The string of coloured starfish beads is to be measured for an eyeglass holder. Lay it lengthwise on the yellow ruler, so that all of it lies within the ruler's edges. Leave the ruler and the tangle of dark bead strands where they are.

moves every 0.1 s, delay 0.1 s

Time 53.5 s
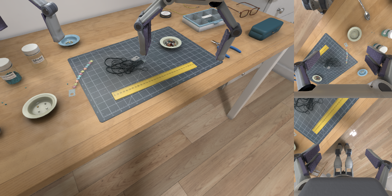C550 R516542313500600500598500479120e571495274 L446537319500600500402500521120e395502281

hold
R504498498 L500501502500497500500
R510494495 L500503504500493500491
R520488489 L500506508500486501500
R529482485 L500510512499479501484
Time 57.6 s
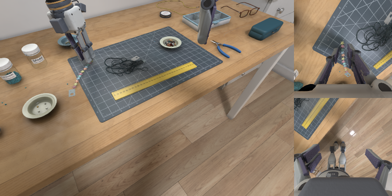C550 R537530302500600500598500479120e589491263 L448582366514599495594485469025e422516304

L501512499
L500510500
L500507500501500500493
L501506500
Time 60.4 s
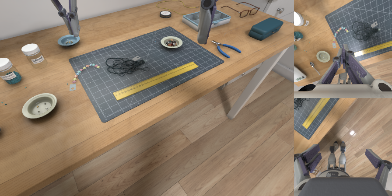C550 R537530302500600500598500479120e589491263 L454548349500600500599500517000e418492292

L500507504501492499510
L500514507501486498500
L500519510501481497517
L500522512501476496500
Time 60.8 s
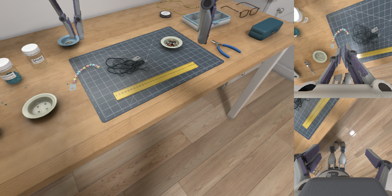C550 R537530302500600500598500479120e589491263 L454552352502600501594498534013e418494294

L500522513502473495510
L500521511503471496500
L500520510504471496506
L500518510504471497500
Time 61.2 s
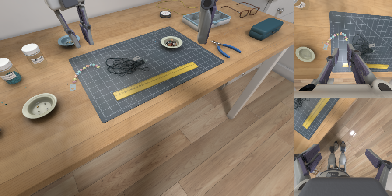C550 R537530302500600500598500479120e589491263 L454561357506600506573491567029e418497295

L499518510504473497500
L500524511503477498497
L500530511503482498495
L500528510502488499500
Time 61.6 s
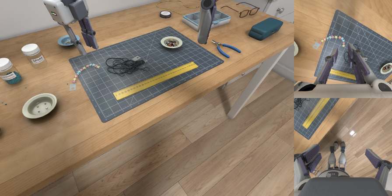C550 R537530302500600500598500479120e589491263 L454571361507599512547486587026e418499296

L499521507502493499500
L500510504
hold
L500500500500500500500
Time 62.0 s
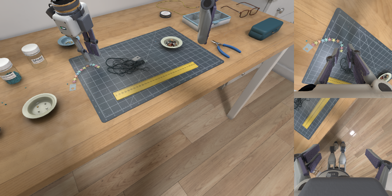C550 R537530302500600500598500479120e589491263 L454576363507599514542484590024e419501298

L500500500
hold
L500503500
L500508500500499500500
L500513500499499501500
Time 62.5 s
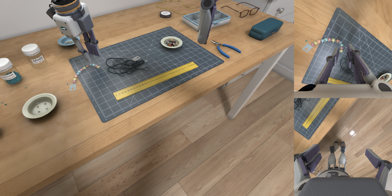C550 R537530302500600500598500479120e589491263 L454578363507599514541485590024e419502298

L500516501499498501500
L500516501
L499513500
L500510500500500500495
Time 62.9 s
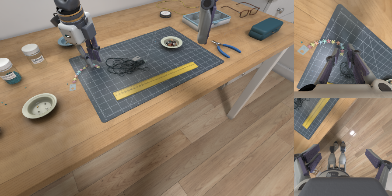C550 R537530302500600500598500479120e589491263 L454584363505599513539486591024e420504300

L500508500
L500506500
L500505500
hold
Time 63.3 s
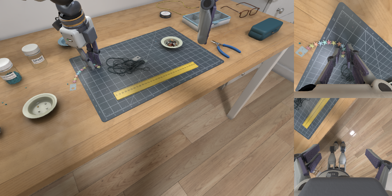C550 R537530302500600500598500479120e589491263 L454585363505599513540486591019e420505300

L500504501500500500481
hold
hold
hold
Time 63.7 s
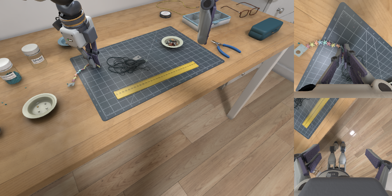C550 R537530302500600500598500479120e589491263 L454585363505599513540486591004e420505300

hold
hold
L499498499
L499491499499500500500
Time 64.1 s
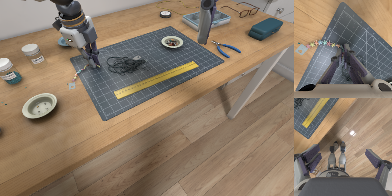C550 R537530302500600500598500479120e589491263 L454585363505599513540486591004e420505300

L500480499
L500471498500501500500
L499468497498505501500
L499466496496509502500
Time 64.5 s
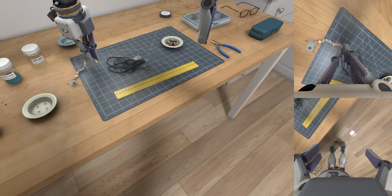C550 R537530302500600500598500479120e589491263 L454575362505599512542487590004e419501298

L499459495494512503500
L500451491494514504500
L504450484494516504500
L509455476494517504500
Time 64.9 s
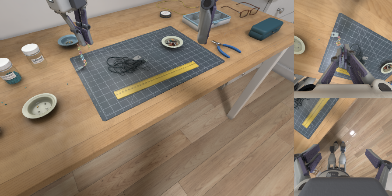C550 R537530302500600500598500479120e589491263 L454557359503600504558495581004e422495296

L517467466495517503500
L524480459497516502500e491487487
L528492454499516501500e483498491
L529499453499516500500e482508497
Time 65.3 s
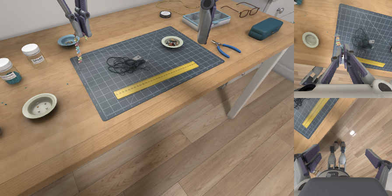C550 R537530302500600500598500479120e589491263 L462547344499600501575500566004e419490291

L528505455498514499500e486513502
L526507460498511499500e492510503
L523509465499508499500e496508503
L519509471499506499500e499507504
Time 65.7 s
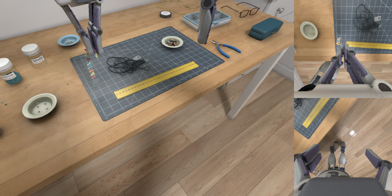C550 R537530302500600500598500479120e589491263 L472549327500600501585500553004e415494291

L513508479499505499500e500506504
L509505486499504500500
L505504493
hold
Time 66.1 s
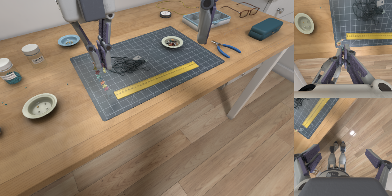C550 R537530302500600500598500479120e589491263 L476552321500600500588500548004e415495293

hold
hold
hold
hold
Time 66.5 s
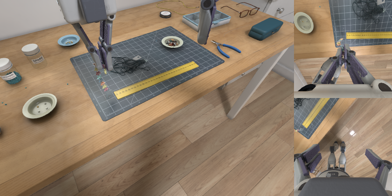C550 R537530302500600500598500479120e589491263 L477552321500600500588500548004e415495293

hold
hold
hold
hold
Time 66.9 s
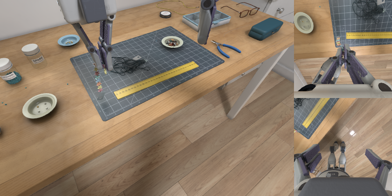C550 R537530302500600500598500479120e589491263 L477552321500600500588500548004e415495293

hold
hold
hold
hold
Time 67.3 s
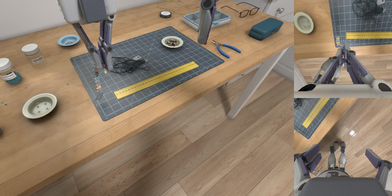C550 R537530302500600500598500479120e589491263 L477552321500600500588500548004e415495293

hold
hold
hold
hold
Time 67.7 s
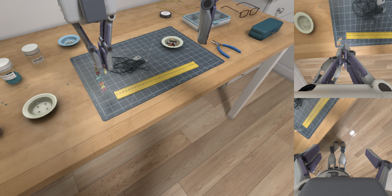C550 R537530302500600500598500479120e589491263 L477552321500600500588500548004e415495293

hold
hold
hold
hold
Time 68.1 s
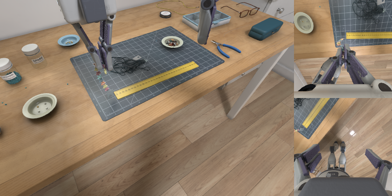C550 R537530302500600500598500479120e589491263 L477552321500600500588500548004e415495293

hold
hold
hold
hold
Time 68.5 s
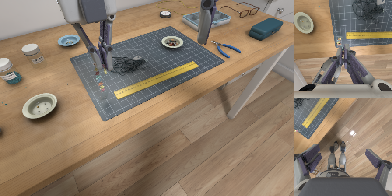C550 R537530302500600500598500479120e589491263 L477552321500600500588500548004e415495293

hold
hold
hold
hold
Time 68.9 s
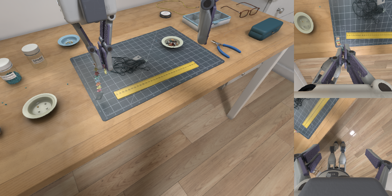C550 R537530302500600500598500479120e589491263 L477552321500600500588500548004e415495293

hold
hold
hold
hold
